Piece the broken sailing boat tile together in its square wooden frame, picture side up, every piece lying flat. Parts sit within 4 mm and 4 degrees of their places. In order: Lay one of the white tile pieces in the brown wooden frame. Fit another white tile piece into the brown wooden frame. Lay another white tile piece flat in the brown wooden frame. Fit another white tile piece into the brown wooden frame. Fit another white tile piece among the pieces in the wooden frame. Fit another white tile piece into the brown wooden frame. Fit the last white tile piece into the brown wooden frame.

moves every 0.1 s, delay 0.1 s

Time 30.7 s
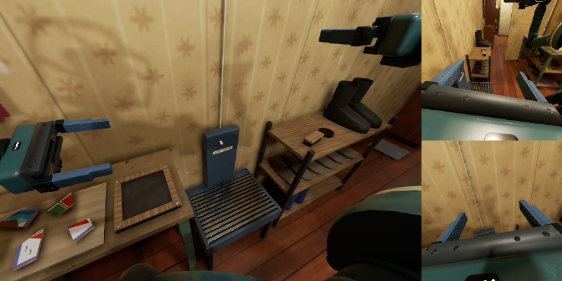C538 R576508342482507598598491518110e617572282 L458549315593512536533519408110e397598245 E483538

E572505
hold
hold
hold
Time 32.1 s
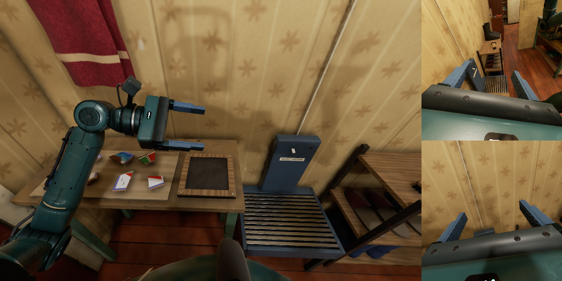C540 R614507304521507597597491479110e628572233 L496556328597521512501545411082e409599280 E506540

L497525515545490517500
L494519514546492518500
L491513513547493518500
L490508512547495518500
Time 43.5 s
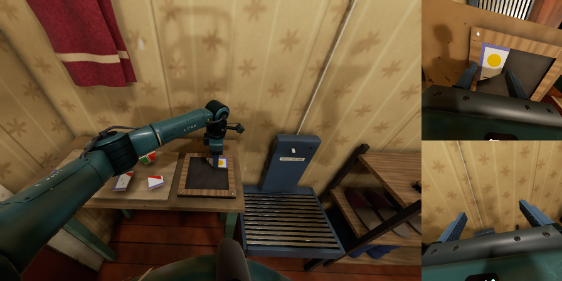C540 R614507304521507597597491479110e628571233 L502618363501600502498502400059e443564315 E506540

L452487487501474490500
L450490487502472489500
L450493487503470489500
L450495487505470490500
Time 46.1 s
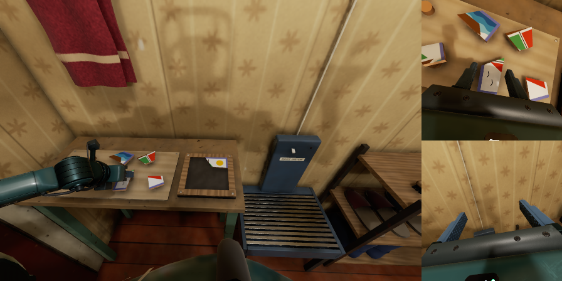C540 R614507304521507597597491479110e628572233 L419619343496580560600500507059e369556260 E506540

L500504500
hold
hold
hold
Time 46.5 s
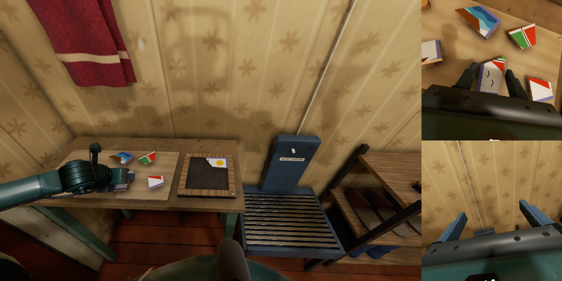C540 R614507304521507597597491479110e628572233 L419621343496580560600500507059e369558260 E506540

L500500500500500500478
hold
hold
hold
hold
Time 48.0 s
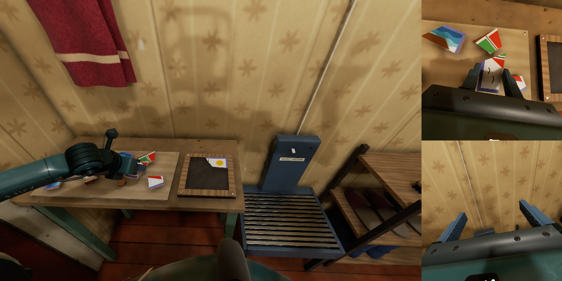C540 R614507304521507597597491479110e628572233 L435612349515580558597501474045e372561265 E506540

L548496515500534500500e516511528
L547498514500534500500
L546499514501534500500
L545501513501533500500
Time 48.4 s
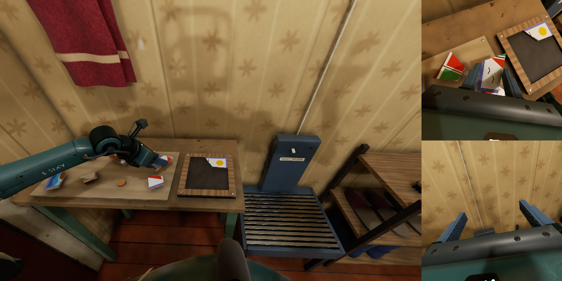C540 R614507304521507597597491479110e628572233 L456611356541580543572501431045e379566277 E506540

L544502512501533500500
L543505512501534500500
L542507512501533500500
L539509511501531500500
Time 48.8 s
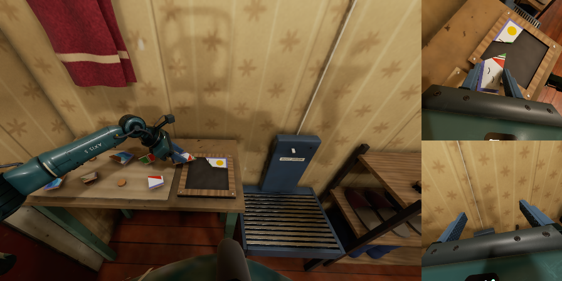C540 R614507304521507597597491479110e628572233 L475612361557580519531501405045e393572291 E506540

L534511509501528500500
L523512506501520500500
L513511503500511500500
L505507502
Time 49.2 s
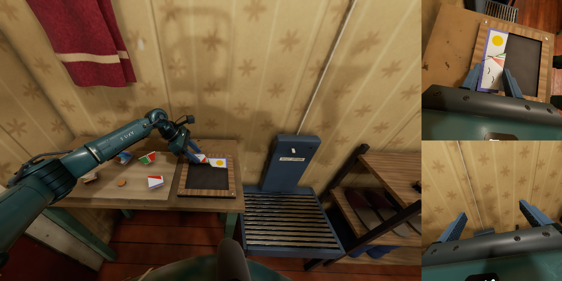C540 R614507304521507597597491479110e628572233 L487617364560580498496501400045e410574303 E506540

L501503501501501500500
hold
hold
L500502500499500500500
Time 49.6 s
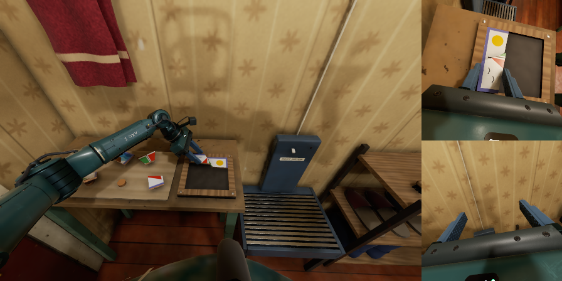C540 R614507304521507597597491479110e628572233 L488618365560580497493502400045e413574304 E506540

L500505499
L501508499
L500509500
L500505501
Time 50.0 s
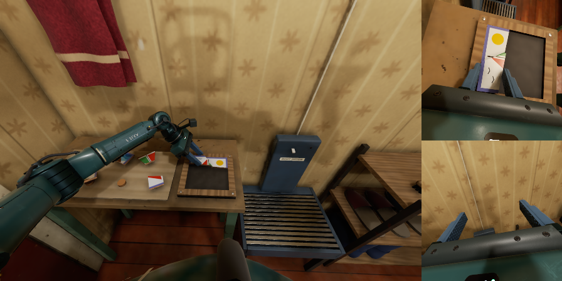C540 R614507304521507597597491479110e628572233 L488620365560580497493501400045e413575304 E506540

L500502501
L500500501
hold
hold
L500500501500500501510
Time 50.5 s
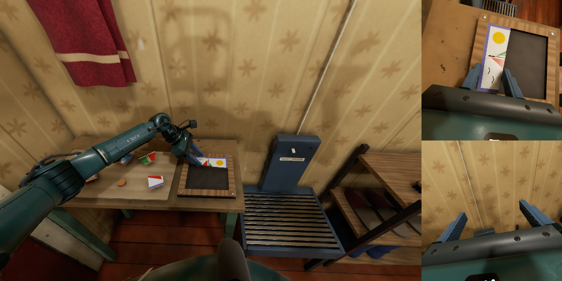C540 R614507304521507597597491479110e628572233 L488622365560580496493501400045e414576304 E506540

L500500501500500501503
L500500500500500500500
hold
hold
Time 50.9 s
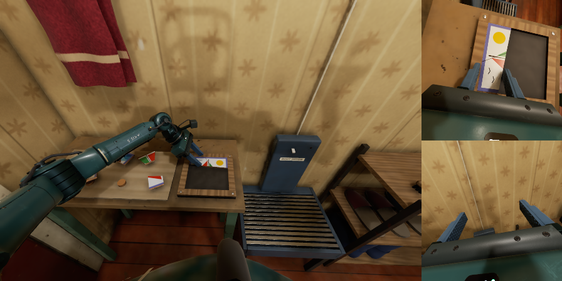C540 R614507304521507597597491479110e628572233 L488622365559580496493501400048e414575304 E506540

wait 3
L497495500500500500518
L492489499
L479484497498498500500
L466484495497496500500
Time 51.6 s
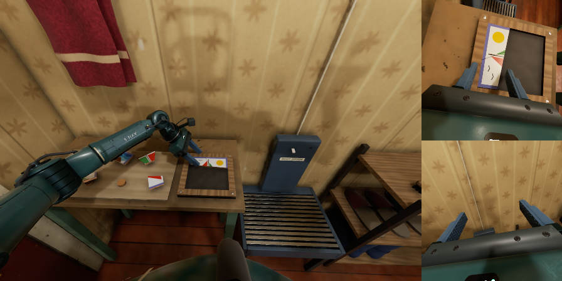C540 R614507304521507597597491479110e628572233 L486619365559580496493501400063e413575304 E506540

L454486493496493500500
L450489492495492500500
L447492492494492500500
L447494492494492499500
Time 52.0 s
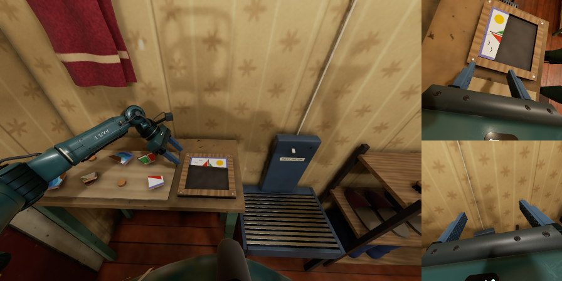C540 R614507304521507597597491479110e628572233 L466613362560580498504494400066e400571298 E506540

L447496491494491499500
L447497491494491499500
L447498492493491499500
L447499492493491499500
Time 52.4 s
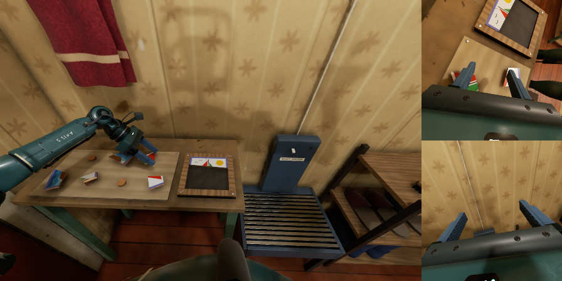C540 R614507304521507597597491479110e628572233 L443611358561579499517485403066e387568288 E506540

L447499492494491499500
L447500491494491499500
L447501491494490498500
L447502492494490498500
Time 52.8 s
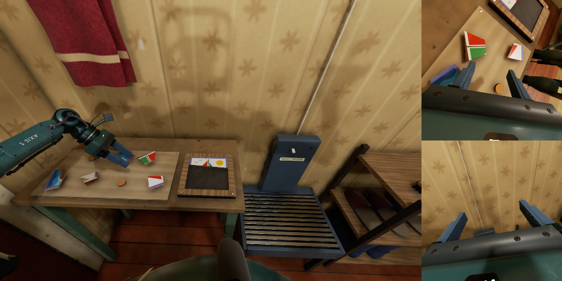C540 R614507304521507597597491479110e628572233 L423611354563578500528477407066e380564280 E506540

L447503491494491498500
L448505491494491498500
L452506491495491498500
L458507491496492498500
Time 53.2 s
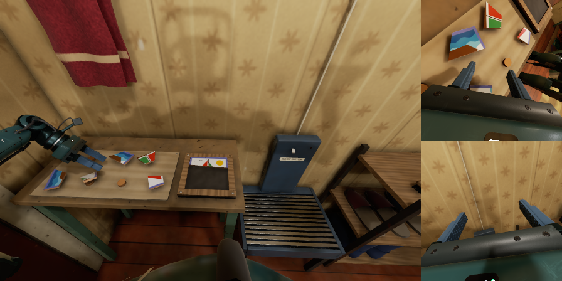C540 R614507304521507597597491479110e628572233 L398612350566575503542466415066e377562276 E506540

L471508492497494499500
L485509495498497499500
L494505497499499500500
L499502499
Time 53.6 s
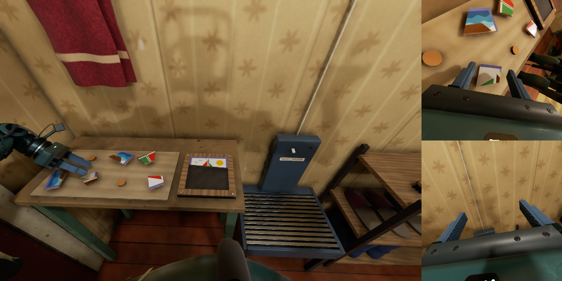C540 R614507304521507597597491479110e628572233 L387616347568574505547462420066e377562275 E506540

hold
hold
L501502500500500500492
L501505499
L502509497
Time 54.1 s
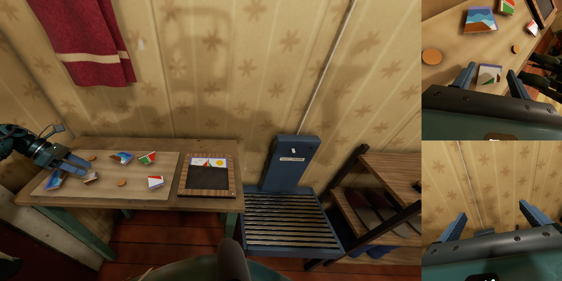C540 R614507304521507597597491479110e628572233 L387616347567574505547462420062e377562275 E506540

L503511496
L503510496
L502507497
L500504499
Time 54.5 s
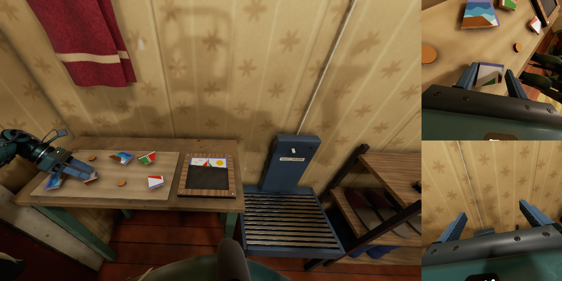C540 R614507304521507597597491479110e628572233 L388620345567574505547462420058e376564274 E506540

L500501500
L500501500
hold
L500501500500500500488
hold
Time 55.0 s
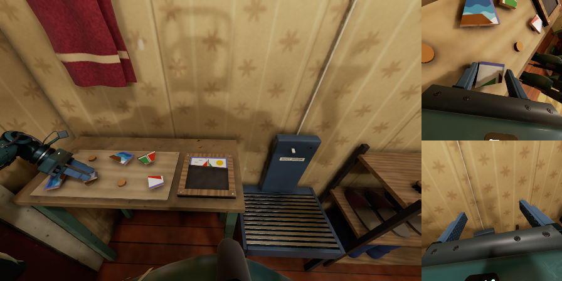C540 R614507304521507597597491479110e628572233 L388621345567574505547463420058e376564273 E506540

hold
hold
hold
L500500500499500500493
L500500500500500500504
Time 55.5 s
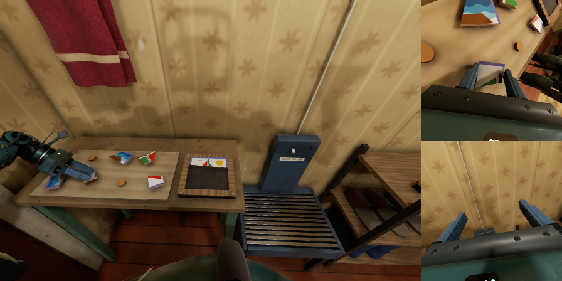C540 R614507304521507597597491479110e628572233 L388621345567574505547463420052e376564273 E506540

hold
hold
hold
hold
L503495501
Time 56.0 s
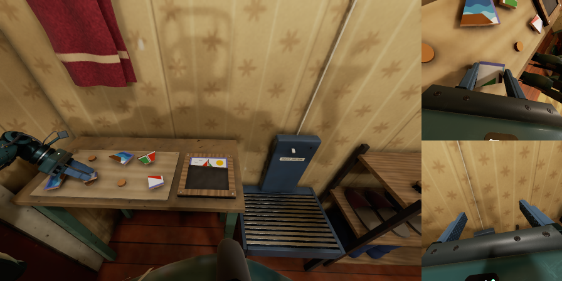C540 R614507304521507597597491479110e628572233 L388621345567574505547463420052e376564273 E506540

L507490502500501500500
L519485503501502501500
L533484503502504501500
L543486502503506501500
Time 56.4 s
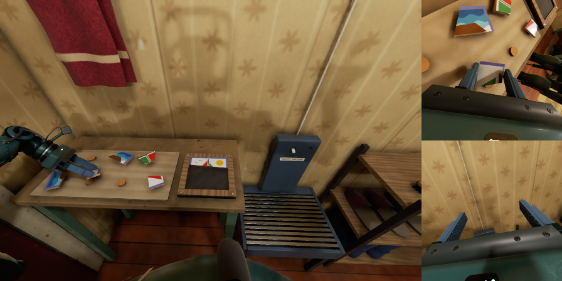C540 R614507304521507597597491479110e628572233 L394617346566575504546464419052e375562272 E506540

L549490502503507501500
L552492502503507502500
L553494502504508502500
L553495502505508501500
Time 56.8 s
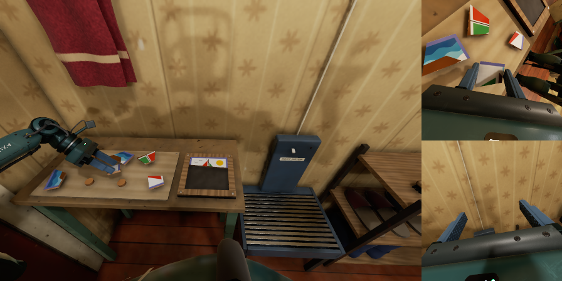C540 R614507304521507597597491479110e628572233 L415612347564577501538469413052e375562272 E506540

L553497502505508501500
L552498501505508501500
L552498501505508501500e512506517
L552498501505508501500
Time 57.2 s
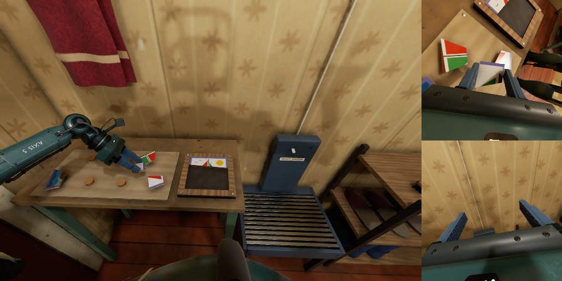C540 R614507304521507597597491479110e628572233 L438611348563578499527477407052e378565276 E506540

L552499501505508501500
L553501501504508501500
L553501502505508501500
L553502501505509501500
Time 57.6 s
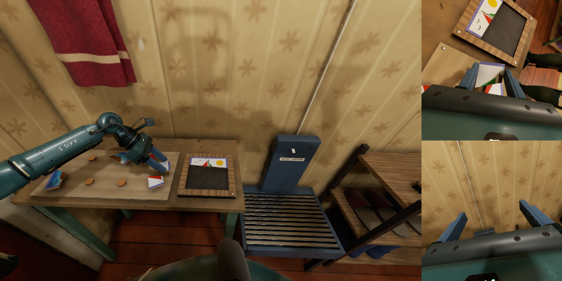C540 R614507304521507597597491479110e628572233 L461611349561579496516483403052e386569285 E506540

L552502501505509500500
L552503501505508500500
L552504501505508500500
L552505501505508500500
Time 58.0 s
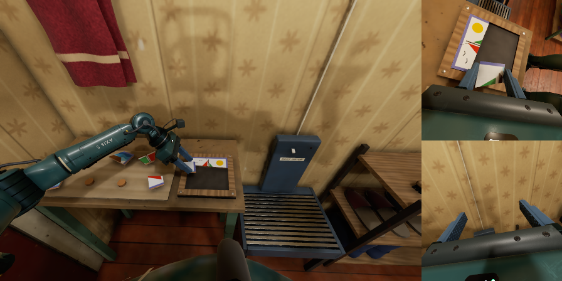C540 R614507304521507597597491479110e628572233 L483613349560580495503491400052e398573295 E506540

L551506501506508500500
L548508500505507500500
L541509501504506499500
L528509501503504499500
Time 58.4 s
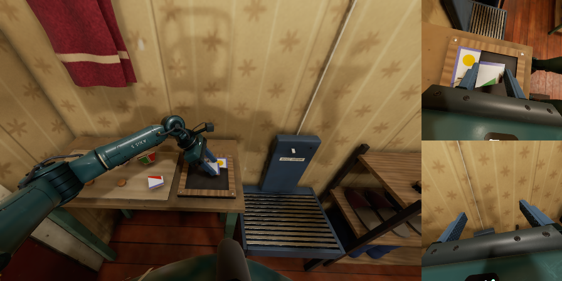C540 R614507304521507597597491479110e628572233 L505616350559581494492498400052e414576303 E506540

L515508500502502500500
L505505499501501500500
hold
L500500500
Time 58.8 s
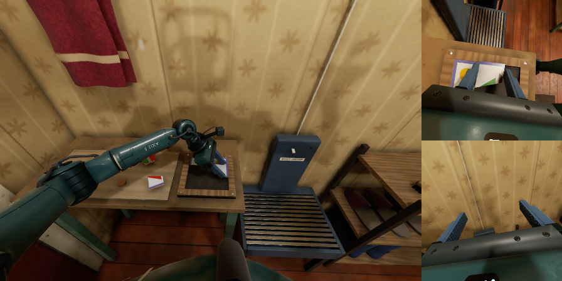C540 R614507304521507597597491479110e628572233 L511618350559581494488501401052e420578305 E506540

hold
L500501500
L500503500
L500506500499500500500
L500508500
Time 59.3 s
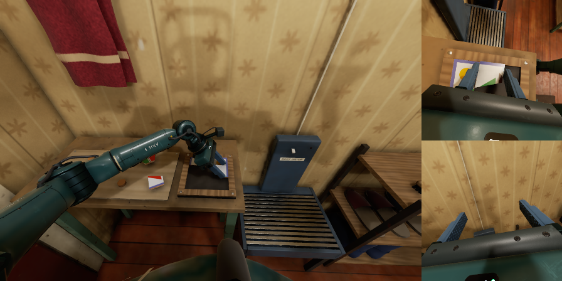C540 R614507304521507597597491479110e628572233 L511619350559581494488501401052e420578305 E506540

L500508501
L501505501
L501502502
L501500501500500501500
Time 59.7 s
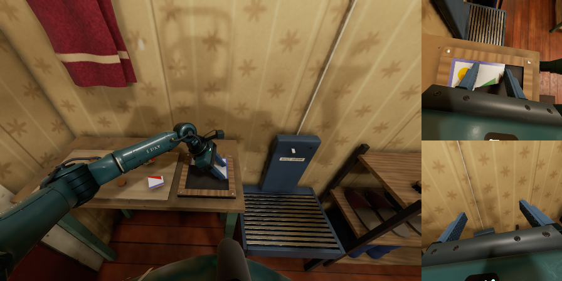C540 R614507304521507597597491479110e628572233 L511622350559580493488500401052e421579305 E506540

hold
hold
hold
L500500501500500500510
L500500501500500500503
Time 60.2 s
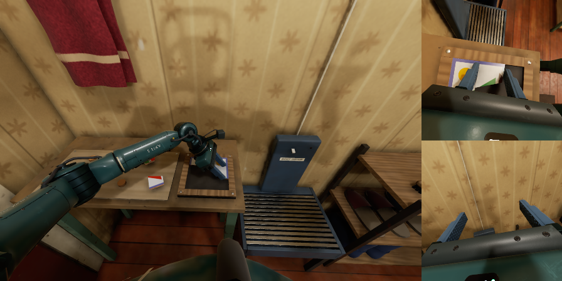C540 R614507304521507597597491479110e628572233 L511622350558581493488500401052e422579305 E506540

hold
hold
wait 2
L497495499500500500506
L491490499500499500500
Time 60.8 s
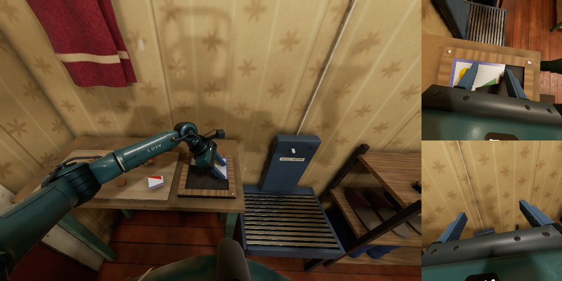C540 R614507304521507597597491479110e628572233 L511622350558581493488500401055e422579305 E506540

L478487500500495501500
L465487500500491503500
L454489499500487505500
L448491499500484506500
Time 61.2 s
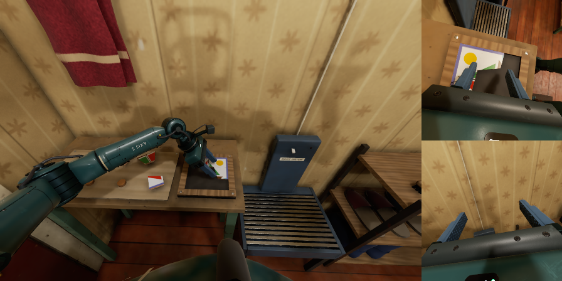C540 R614507304521507597597491479110e628572233 L502617350557582497495500400061e413576303 E506540

L445493499499482506500
L445494499499481506500
L445496499498480506500
L445497499498480506500
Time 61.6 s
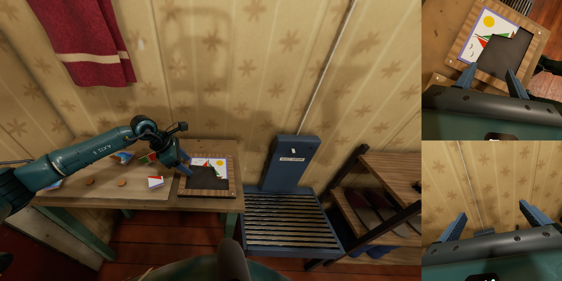C540 R614507304521507597597491479110e628572233 L476613349547587513525500403061e396571294 E506540

L445498499497480507500
L445498498497480507500
L444499498496480506500
L444499498496479506500
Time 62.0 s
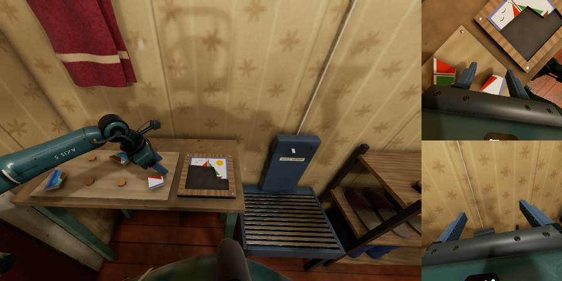C540 R614507304521507597597491479110e628572233 L452612349534592522553501415061e383565284 E506540

L444499498495479505500
L444499497495479505500
L444500497495479505500
L445501497495479505500
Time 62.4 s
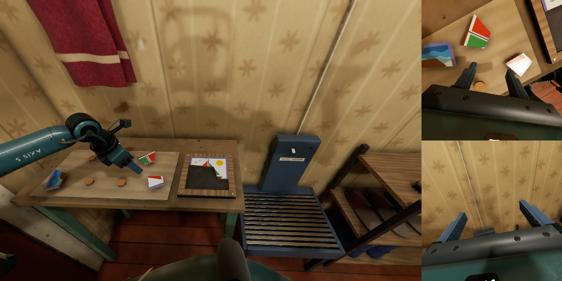C540 R614507304521507597597491479110e628572233 L431612348521595524575500433061e375558274 E506540

L445501496494479504500
L444501496493479504500
L444501496493479503500
L445502496493479503500
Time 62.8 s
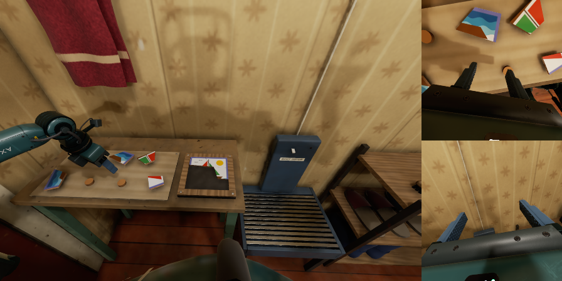C540 R614507304521507597597491479110e628572233 L404612346507598519593500464061e371553267 E506540

L445502496494479502500
L446503495493478501500
L446503495493478501500
L447504496493479501500
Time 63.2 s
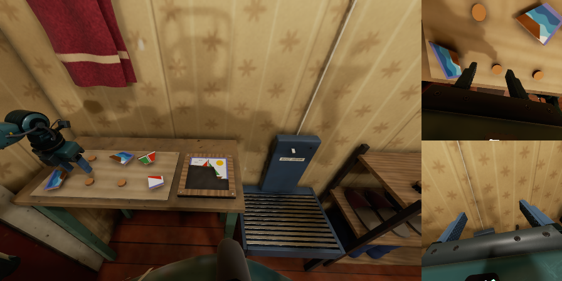C540 R614507304521507597597491479110e628572233 L380613343501599510600500495061e369551264 E506540

L451506496494481500500
L458507496495483500500
L471507497496488500500
L483507499498493500500
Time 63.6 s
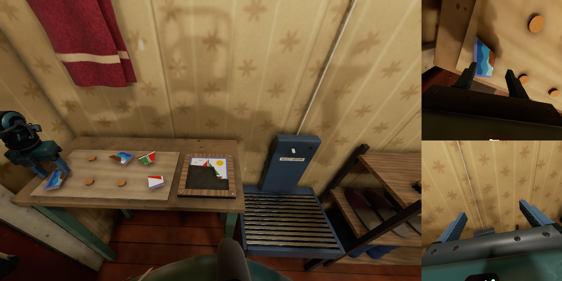C540 R614507304521507597597491479110e628572233 L361616342500600502597500523061e370552266 E506540

L493505500499497501500
L498502500
hold
hold
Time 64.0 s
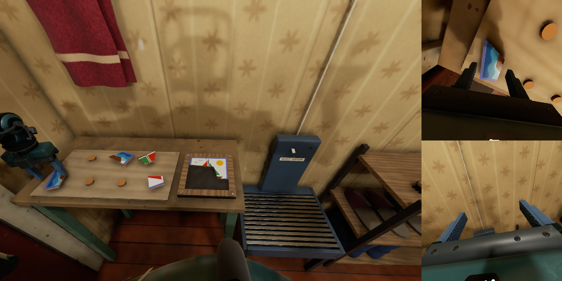C540 R614507304521507597597491479110e628572233 L358617341499600500596501527061e371554268 E506540

L500502500
L500505500
L500509500
L500511500500499500500
L500510499
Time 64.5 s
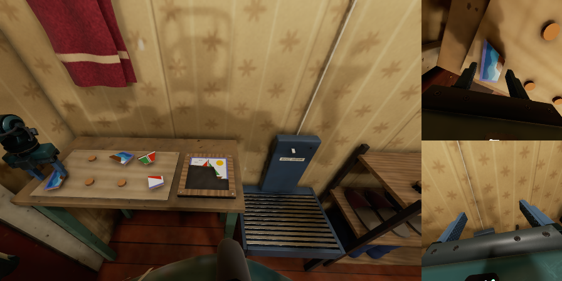C540 R614507304521507597597491479110e628572233 L358619341499600500596501527061e371554268 E506540

L500507500
L500504500
hold
hold
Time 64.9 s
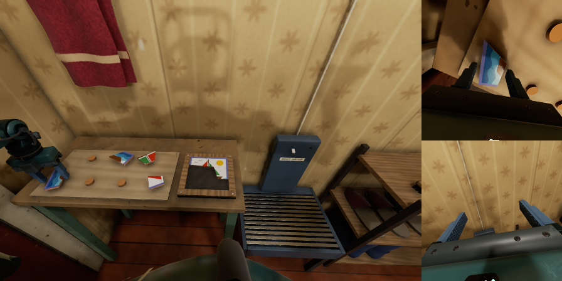C540 R614507304521507597597491479110e628572233 L358622341499600500596501528061e372555268 E506540

hold
L500499500500500500480
hold
hold
hold
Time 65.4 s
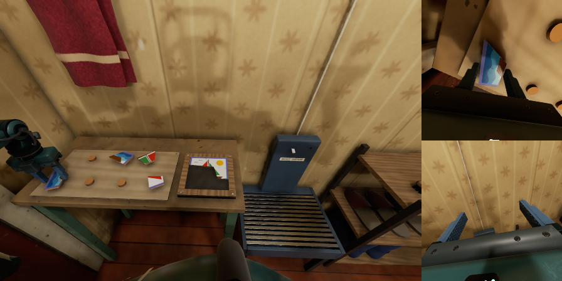C540 R614507304521507597597491479110e628572233 L358622341499600500596501528048e372555268 E506540

hold
L500500500500500500492
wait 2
L504495500
L510489500
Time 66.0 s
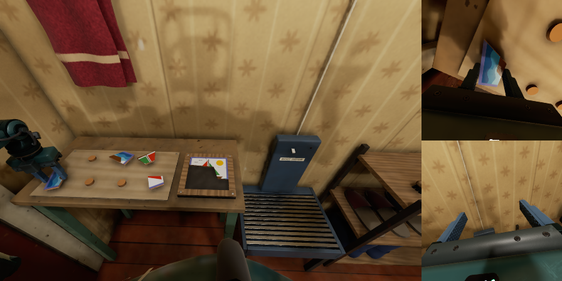C540 R614507304521507597597491479110e628572233 L358622341499600500596501528047e372555268 E506540

L524485500500497500500
L538485499500493500500
L549487498500490500500e498494498
L554490498500488499500e500497502
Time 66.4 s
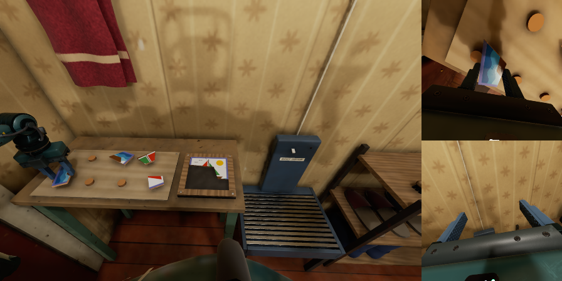C540 R614507304521507597597491479110e628572233 L370616341499600500594501534047e371553266 E506540

L557493498500487499500e502500506
L557495498499487499500
L557495498499487500500
L557497499500486499500
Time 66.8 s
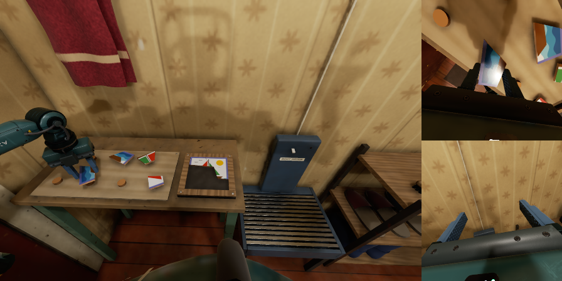C540 R614507304521507597597491479110e628572233 L394613340499600500586501551047e371553268 E506540

L557498499500486499500
L557498498500486500500
L557499498500486500500
L557500498500486500500
